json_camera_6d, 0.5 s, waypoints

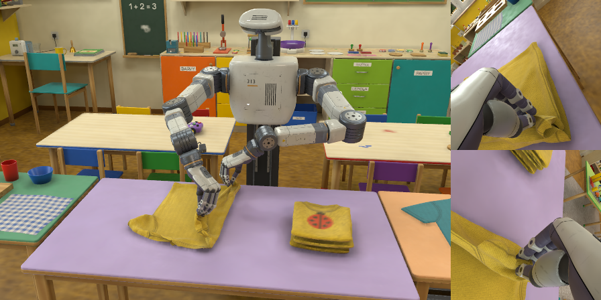R -67 187 1353, -20 96 19, 89 26 -37, 0, tips 14 40 125, 22 54 127, 3 52 127, -12 47 122, -28 49 109. L 15 117 1622, -14 92 37, 99 14 2, 0, tips 13 -40 125, 20 -51 126, 3 -50 126, -13 -47 122, -27 -49 109. Camera 752, -1 -93 -37
{"right": {"position": [-0.067, 0.187, 1.353], "rotation": [0.407, -0.091, 0.909, 0.890, 0.263, -0.373], "gripper": 0.000, "thumb": [0.014, 0.040, 0.125], "index": [0.022, 0.054, 0.127], "middle": [0.003, 0.052, 0.127], "ring": [-0.012, 0.047, 0.122], "little": [-0.028, 0.049, 0.109]}, "left": {"position": [0.015, 0.117, 1.622], "rotation": [0.029, -0.368, 0.930, 0.990, 0.138, 0.024], "gripper": 0.000, "thumb": [0.013, -0.040, 0.125], "index": [0.020, -0.051, 0.126], "middle": [0.003, -0.050, 0.126], "ring": [-0.013, -0.047, 0.122], "little": [-0.027, -0.049, 0.109]}}

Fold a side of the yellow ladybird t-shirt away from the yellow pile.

{"right": {"position": [-0.094, 0.216, 1.369], "rotation": [0.390, -0.095, 0.916, 0.895, 0.273, -0.353], "gripper": 0.000, "thumb": [0.016, 0.057, 0.119], "index": [0.020, 0.042, 0.123], "middle": [0.004, 0.045, 0.124], "ring": [-0.012, 0.047, 0.122], "little": [-0.028, 0.049, 0.109]}, "left": {"position": [0.005, 0.127, 1.627], "rotation": [0.029, -0.369, 0.929, 0.987, 0.156, 0.031], "gripper": 0.001, "thumb": [0.019, -0.072, 0.110], "index": [0.019, -0.031, 0.117], "middle": [0.005, -0.041, 0.122], "ring": [-0.013, -0.047, 0.122], "little": [-0.027, -0.049, 0.109]}}
